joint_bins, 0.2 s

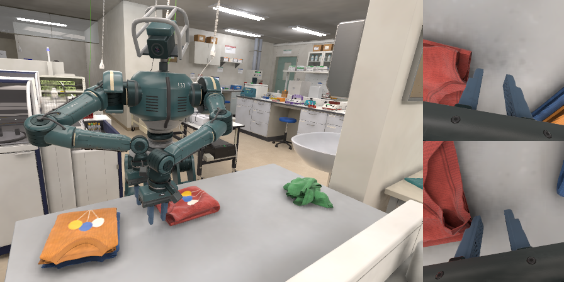R joints 65 43 -96 125 -126 79 73, 338 -120 830, 13 5 -99, 22 -97 -2, 32. L joints 77 -9 -102 52 -86 77 74, 467 -93 833, -13 -3 -99, 22 -98 0, 31. Torso joints 414. Base. Camera 1141 -193 1292, -89 36 -27, 36 93 6

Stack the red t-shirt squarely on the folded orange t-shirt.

128 130 128 129 129 127 126 86 128 125 128 124 128 128 127 85 128 128 128 128
